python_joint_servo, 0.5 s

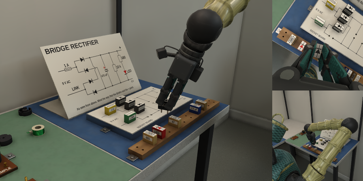R joints 128 18 68 115 99 65 82, 630 119 88, 35 7 -93, 20 -98 1, 17. Torso joints 481. Camera 273 792 410, 53 -77 -36, -82 -58 2
arm.servo_j([2.237, 0.307, 1.192, 2.014, 1.723, 1.130, 1.429])
arm.gripper.move(0.017)
torso.move(0.481)

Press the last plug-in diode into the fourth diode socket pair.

arm.servo_j([2.077, 0.474, 1.289, 1.945, 1.799, 1.057, 0.512])
arm.gripper.move(0.000)
